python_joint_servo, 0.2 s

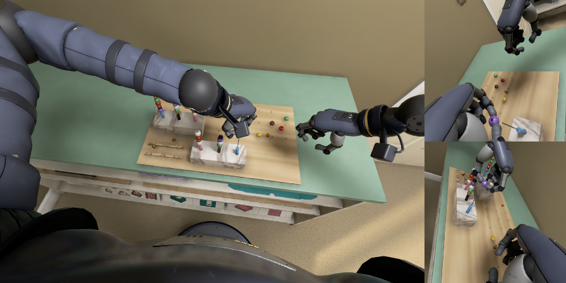R joints 81 78 -94 127 91 -45 -9, 404 -221 161, -6 4 -100, 57 82 0, 11, tips 17 29 106, 17 66 108, 6 44 74, -10 40 66, -21 39 59. L joints 96 30 -106 125 54 -53 67, 412 -23 173, -5 -5 -100, -71 70 0, 5, tips 18 -32 106, 18 -60 108, 7 -44 66, -10 -41 59, -21 -41 53. Torso joints 716. Base. Head 8 60. Camera 116 10 611, 50 7 -86, 14 -99 0
right.servo_j([1.422, 1.367, -1.635, 2.222, 1.582, -0.786, -0.156])
right.gripper.move(0.011)
right.move_thumb(0.017, 0.029, 0.106)
right.move_index(0.017, 0.066, 0.108)
right.move_middle(0.006, 0.044, 0.074)
right.move_ring(-0.010, 0.040, 0.066)
right.move_little(-0.021, 0.039, 0.059)
left.servo_j([1.671, 0.520, -1.853, 2.188, 0.936, -0.924, 1.162])
left.gripper.move(0.005)
left.move_thumb(0.018, -0.032, 0.106)
left.move_index(0.018, -0.060, 0.108)
left.move_middle(0.007, -0.044, 0.066)
left.move_ring(-0.010, -0.041, 0.059)
left.move_little(-0.021, -0.041, 0.053)
torso.move(0.716)
base.move(0.000, 0.000, 0.000)
head.move(0.143, 1.044)

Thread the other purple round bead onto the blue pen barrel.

right.servo_j([1.426, 1.367, -1.633, 2.224, 1.585, -0.791, -0.153])
right.move_middle(0.006, 0.044, 0.073)
right.move_ring(-0.010, 0.041, 0.065)
left.servo_j([1.658, 0.506, -1.863, 2.193, 0.904, -0.931, 1.192])
left.gripper.move(0.002)
left.move_thumb(0.017, -0.034, 0.105)
left.move_index(0.018, -0.057, 0.106)
left.move_ring(-0.010, -0.042, 0.059)
left.move_little(-0.021, -0.040, 0.054)
torso.move(0.715)
